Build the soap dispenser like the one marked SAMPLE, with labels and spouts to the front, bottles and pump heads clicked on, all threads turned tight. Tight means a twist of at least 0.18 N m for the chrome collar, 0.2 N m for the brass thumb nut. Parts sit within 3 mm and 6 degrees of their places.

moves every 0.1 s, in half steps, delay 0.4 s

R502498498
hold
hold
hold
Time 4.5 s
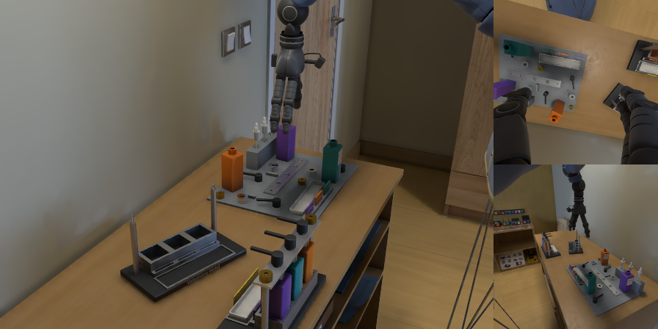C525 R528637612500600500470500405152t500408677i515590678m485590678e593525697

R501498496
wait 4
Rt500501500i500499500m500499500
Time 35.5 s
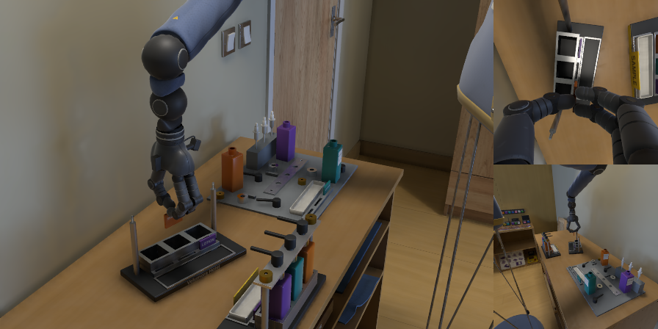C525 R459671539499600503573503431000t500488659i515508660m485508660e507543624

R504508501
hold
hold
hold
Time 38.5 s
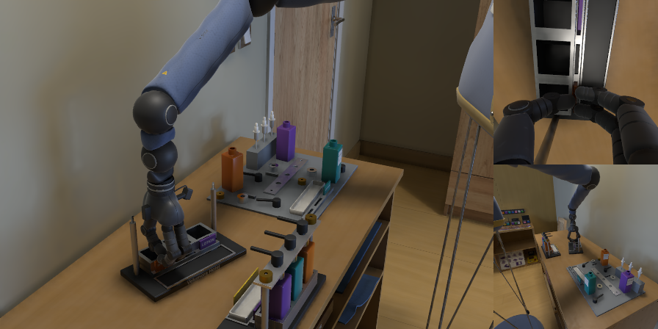C525 R454698535499600501569502427000t500488659i515508660m485508660e507560615

hold
hold
hold
Rt500503498i500497498m500497498
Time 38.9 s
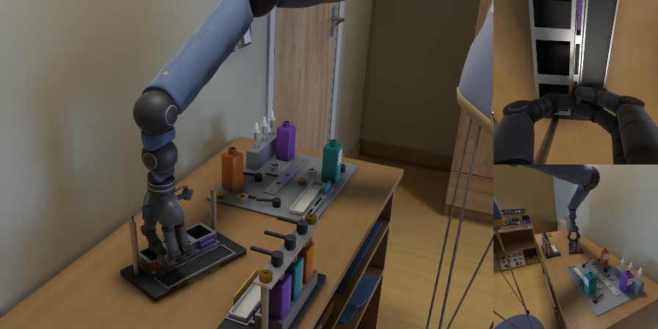C525 R454698535499600501569502427000t500488658i515508661m485508661e507560615

Rt500501500i500499500m500499500
R502496500t500499500i500501500m500501500
Rt500497500i500503500m500503500
Rt500495500i500505500m500505500
Rt500494500i500509500m500509500
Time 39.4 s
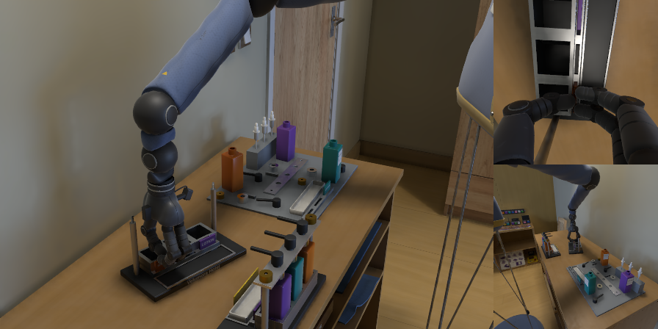C525 R454698535499600501569502427000t500488658i515508661m485508661e507560615

hold
hold
hold
hold
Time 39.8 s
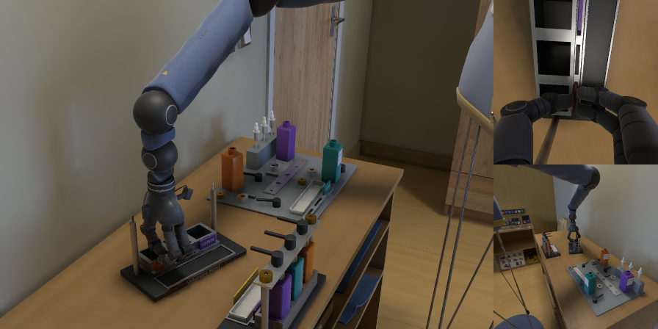C525 R454698536499600501569502427005t500484659i515512661m485512661e507560615

hold
R502496498
R502486498
R502466498500498500500
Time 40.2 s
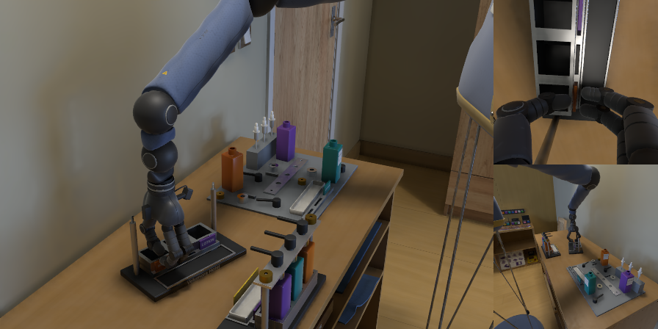C525 R454698536499600501569502427014t500481658i515518661m485518661e507560615

R506440503
R515416508500496500500
R524404518500494500500
R538408532500494500500e506442554
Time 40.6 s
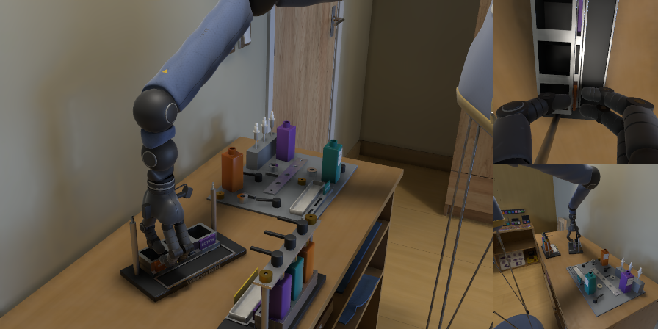C525 R454696536499600501569502427014t500481658i515518661m485518661e507560615

R550420544500494498500
R560434556500494498500
R569452563500494498500
R575466568501494496500
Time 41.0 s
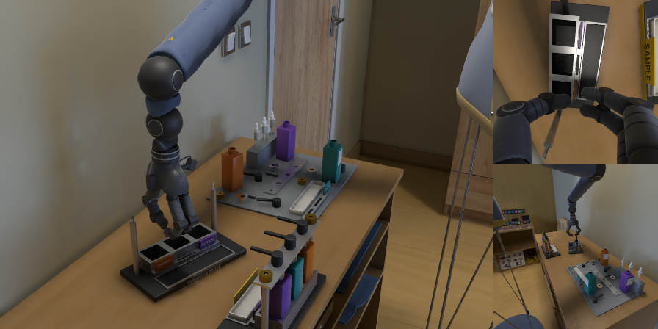C525 R458678539498600501571502430014t500481658i515518661m485518661e507550623

R576476570503494496500e535480580
R578486570502494498500e538486581
R580494571500494498500
R578498570500494498500
